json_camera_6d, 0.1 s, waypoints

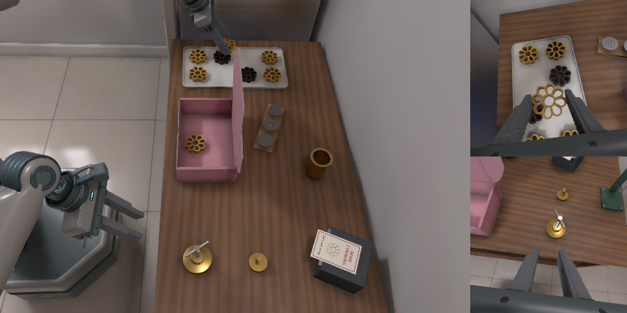R -215 148 787, 44 46 77, 4 85 -53, 35. L -30 -377 1217, 45 45 77, 5 85 -53, 62. Base. Camera 949, 6 -53 -85
{"right": {"position": [-0.215, 0.148, 0.787], "rotation": [0.895, -0.266, -0.359, 0.040, 0.848, -0.529], "gripper": 0.035}, "left": {"position": [-0.030, -0.377, 1.217], "rotation": [0.892, -0.274, -0.359, 0.048, 0.848, -0.527], "gripper": 0.062}, "base": [0.000, 0.000, 0.000]}

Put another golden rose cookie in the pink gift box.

{"right": {"position": [-0.215, 0.148, 0.787], "rotation": [0.896, -0.270, -0.353, 0.049, 0.849, -0.526], "gripper": 0.035}, "left": {"position": [-0.065, -0.250, 1.134], "rotation": [0.895, -0.271, -0.354, 0.046, 0.846, -0.531], "gripper": 0.060}, "base": [0.001, 0.001, 0.000]}
